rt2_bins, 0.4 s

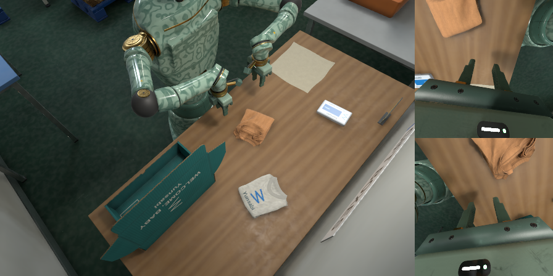R 407 -121 153, 5 2 -100, 98 -19 4, 41. L 424 103 154, 3 0 -100, -98 20 -3, 40. Base. Camera 898 -588 1128, -39 29 -87, 71 70 -9

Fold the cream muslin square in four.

0 127 132 129 125 135 161 160 113 136 128 127 132 159 156 128 128 128
